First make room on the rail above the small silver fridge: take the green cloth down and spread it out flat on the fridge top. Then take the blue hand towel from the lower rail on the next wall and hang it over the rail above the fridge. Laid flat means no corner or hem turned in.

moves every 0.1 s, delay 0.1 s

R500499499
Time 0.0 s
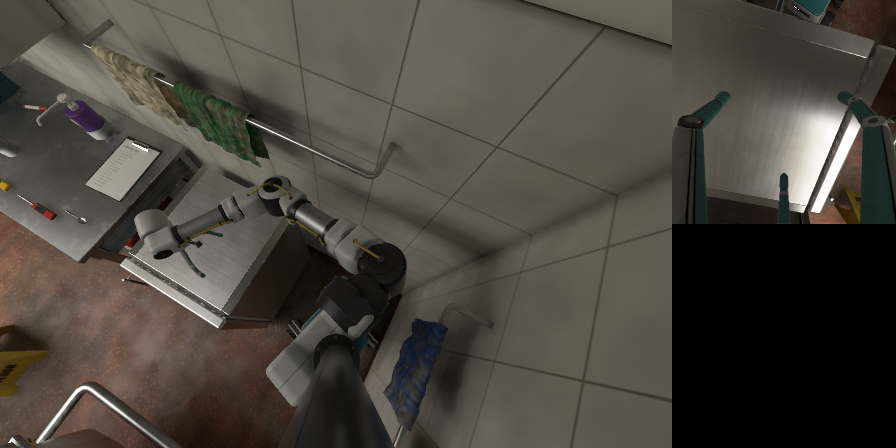C569 R373753316500600500429500429175t500404700i583548700m417548700e463678338

B500502499
B499509498
B497519496
R498499495 B496528493
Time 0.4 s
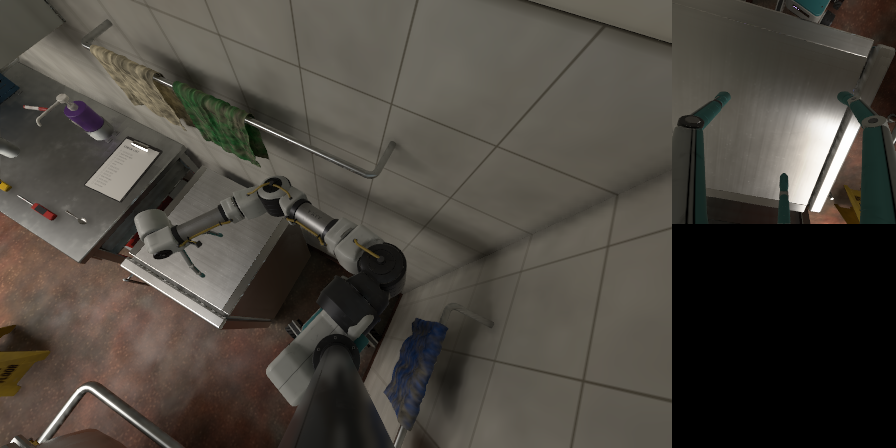C569 R372753315500600499429499429175t500404700i583548700m417548700e461678336

B495536490
B494544488
B494550487
B493555486
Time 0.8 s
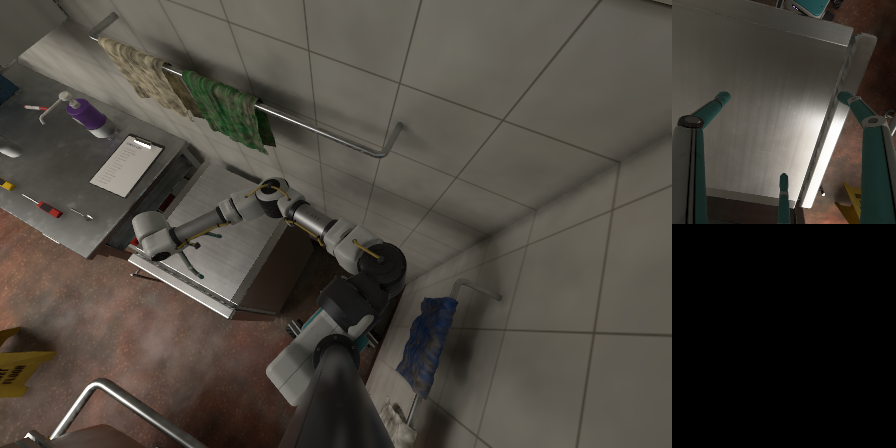C569 R371753314500600500429500429175t500404700i583548700m417548700e460677336

B492560485
B492564483
B492566482
B492567483
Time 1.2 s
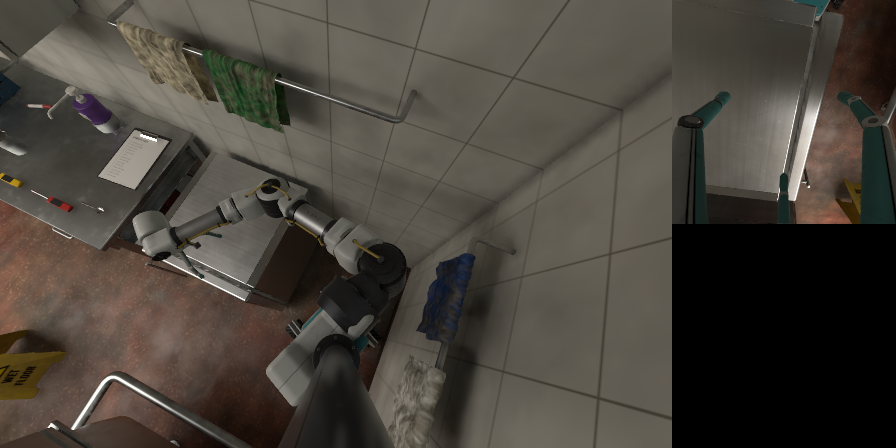C569 R371753315500600500429500429175t500404700i583548700m417548700e462678338

B492567483
B492566483
B492564483
B492560484
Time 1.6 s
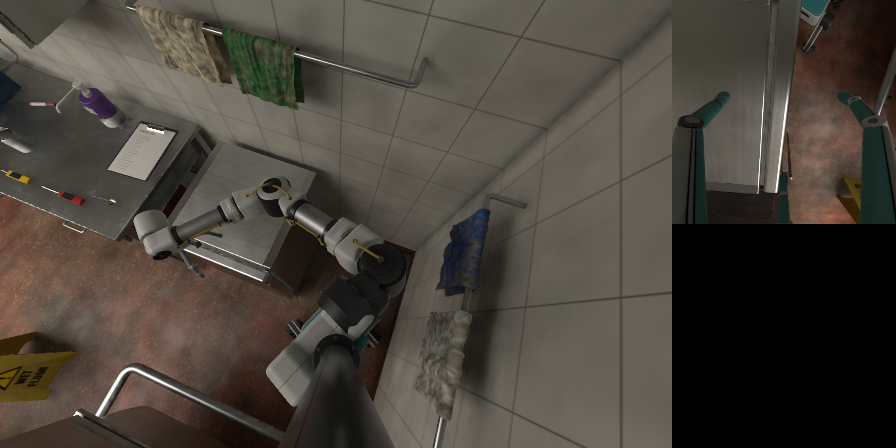C569 R373753316500600500429500429175t500404700i583548700m417548700e463678340

B493555486
B493549487
B494543489
B495535491
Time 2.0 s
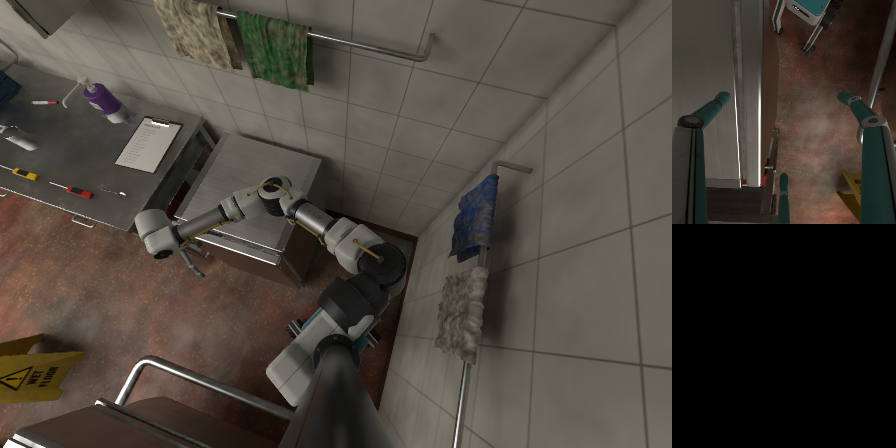C569 R374754317500600500429500429175t500404700i583548700m417548700e465678341

B497526493
B498518495
B499509498
B500503497
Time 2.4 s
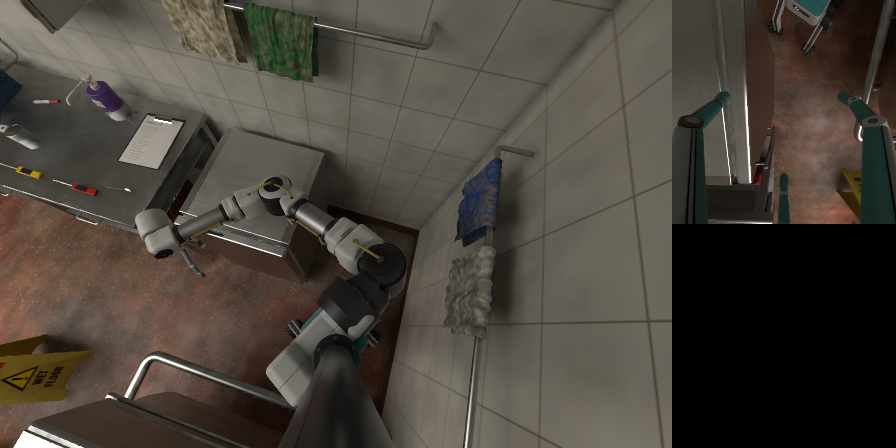C569 R374754318500600500429500429175t500404700i583548700m417548700e465678341

B502504491
B503509482
B505514473
B506518464
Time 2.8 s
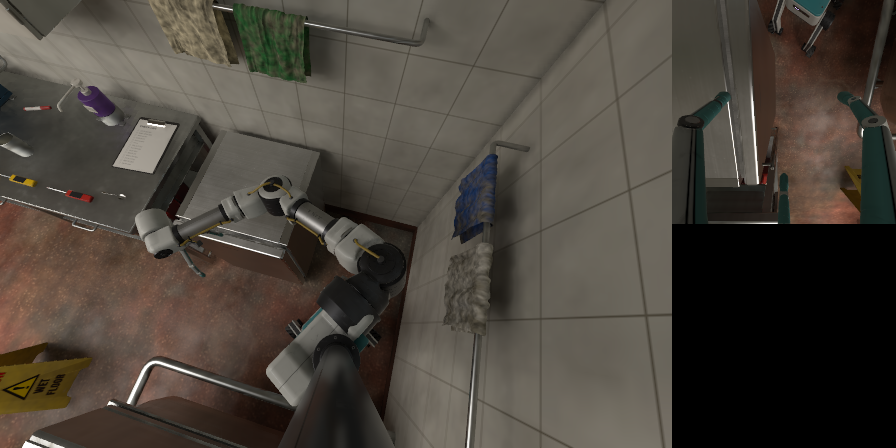C569 R372753316500600499429499429175t500404700i583548700m417548700e461678337

B508522456
B510526449
B511528442
B512530436
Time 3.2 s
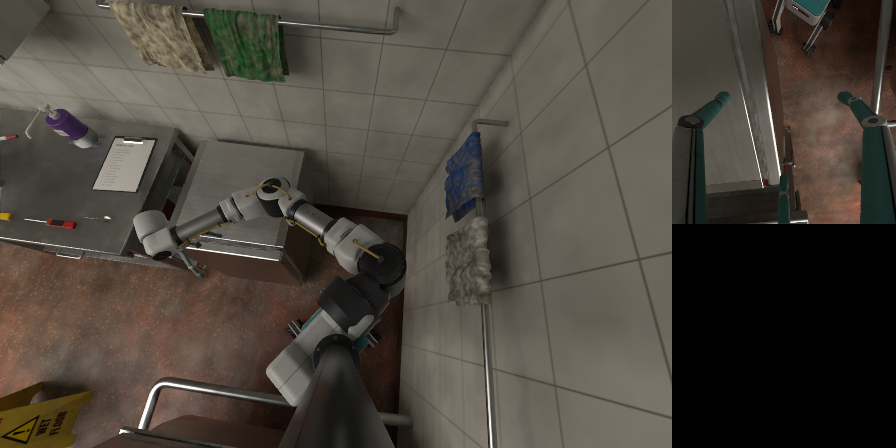C569 R372753315500600500429500429175t500404700i583548700m417548700e460678336

B514532431
B515534427
B515536423
B516537421
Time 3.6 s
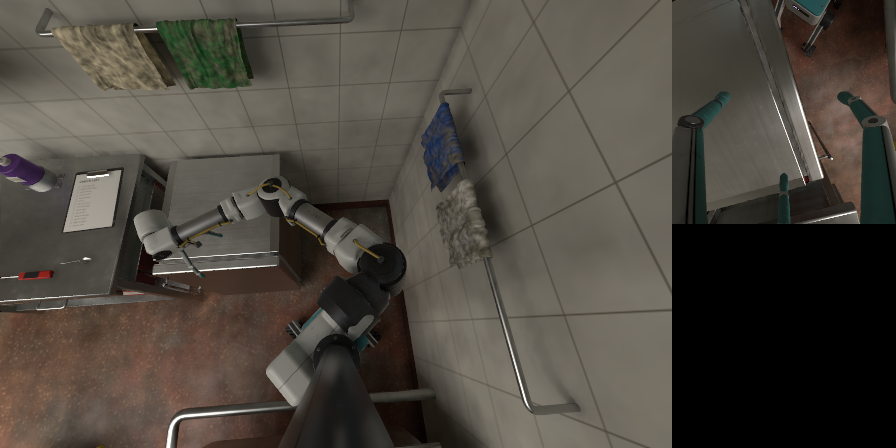C569 R372753316500600500429500429175t500404700i583548700m417548700e461678337

B517538420
B516538420
B516538421
B516537423
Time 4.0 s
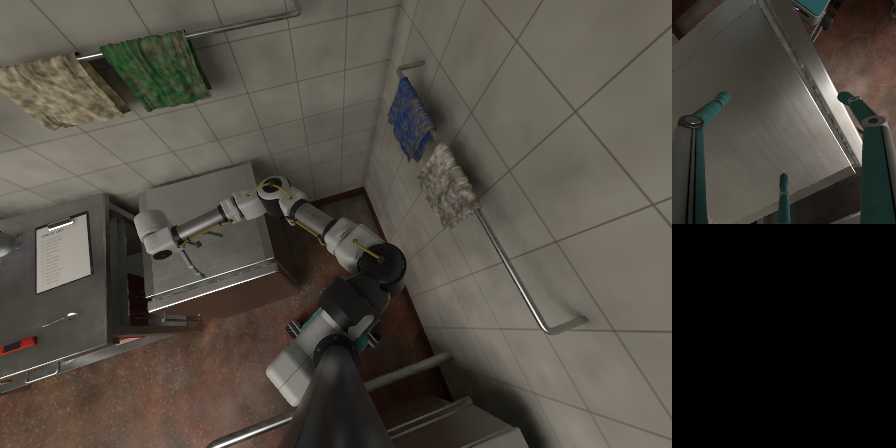C569 R373753316500600500429500429175t500404700i583548700m417548700e461678337

B515535426
B513533430
B513531434
B512529440
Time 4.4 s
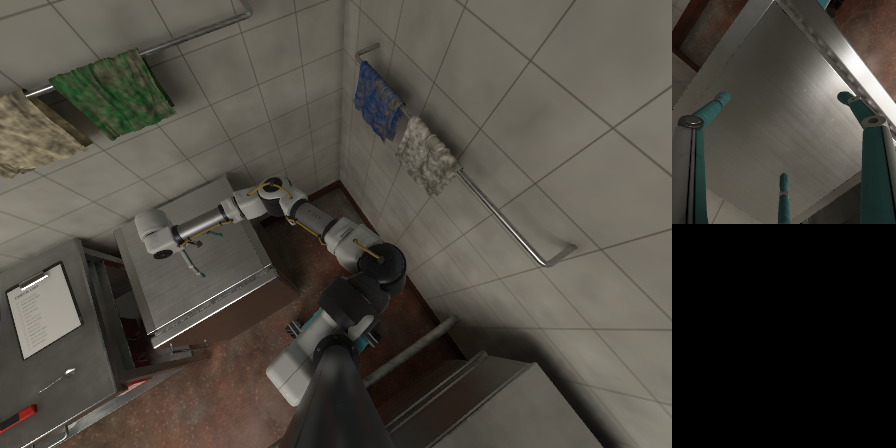C569 R373753317500600500429500429175t500404700i583548700m417548700e462678338

B510525447
B508522455
B507518462
B505514470
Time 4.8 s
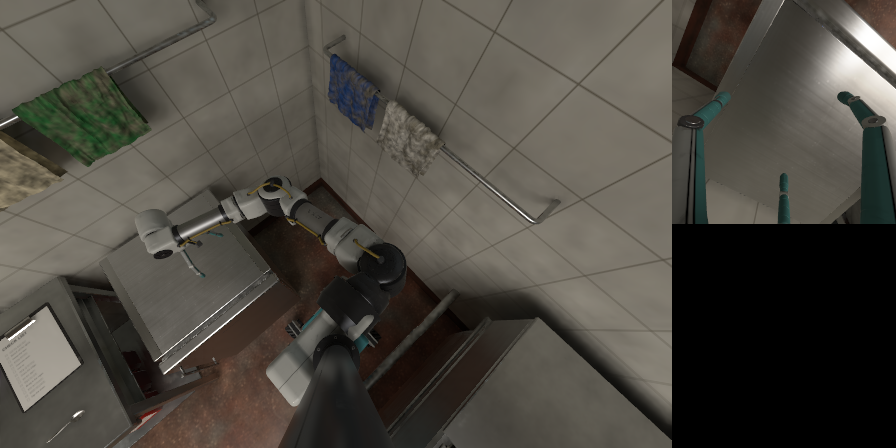C569 R373753317500600500429500429175t500404700i583548700m417548700e463678339

B504510479
B502506489
hold
hold
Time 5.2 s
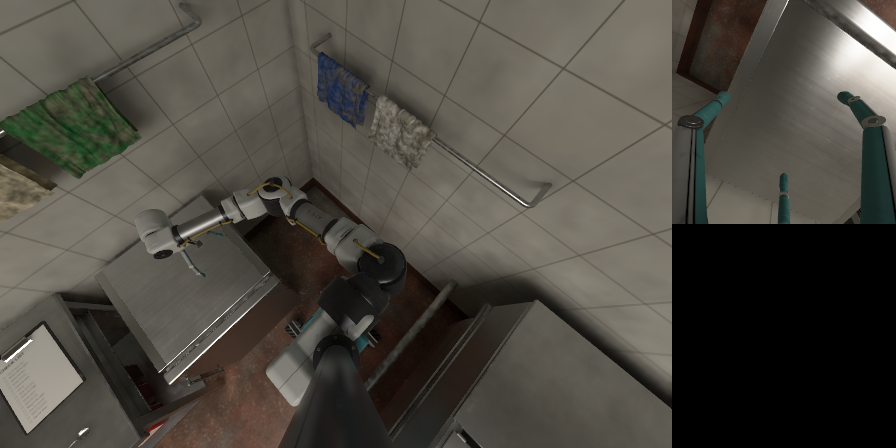C569 R374754317500600500429500429175t500404700i583548700m417548700e464678339

hold
hold
hold
hold
